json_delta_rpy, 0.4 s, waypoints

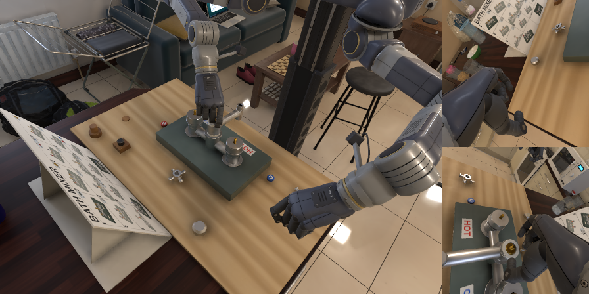R 470 0 163, -1 1 -100, 57 82 0, 29, tips 16 16 107, 16 77 107, 7 44 73, -10 40 65, -21 39 59. L 595 362 187, 0 0 -100, -71 70 0, 29, tips 16 -17 107, 16 -77 107, 6 -43 74, -10 -40 66, -21 -39 59. Base. Camera 938 414 713, -53 -43 -73, -68 72 7

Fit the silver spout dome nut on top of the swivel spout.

{"right": {"position": {"x": 0.0, "y": 0.1, "z": 8.6}, "rotation": {"roll": 0.1, "pitch": -0.5, "yaw": -0.5}, "thumb": {"thumb_x": -0.9, "thumb_y": 0.7, "thumb_z": 0.0}, "index": {"index_x": -0.4, "index_y": 0.0, "index_z": 0.4}, "middle": {"middle_x": 0.0, "middle_y": 0.0, "middle_z": 0.4}, "ring": {"ring_x": 0.0, "ring_y": 0.0, "ring_z": 0.5}, "little": {"little_x": 0.4, "little_y": 0.1, "little_z": 0.3}}, "left": {"position": {"x": 0.0, "y": -0.6, "z": 0.6}, "rotation": {"roll": 0.0, "pitch": -0.3, "yaw": 0.4}, "thumb": {"thumb_x": -0.1, "thumb_y": -0.4, "thumb_z": -0.6}, "index": {"index_x": 0.0, "index_y": -1.0, "index_z": 1.0}, "middle": {"middle_x": 0.0, "middle_y": 0.2, "middle_z": -0.1}, "ring": {"ring_x": -0.1, "ring_y": 0.1, "ring_z": -0.6}, "little": {"little_x": 0.8, "little_y": -0.1, "little_z": 0.1}}, "base": {"forward": -0.1, "left": 0.1, "turn_left": 0.0}}
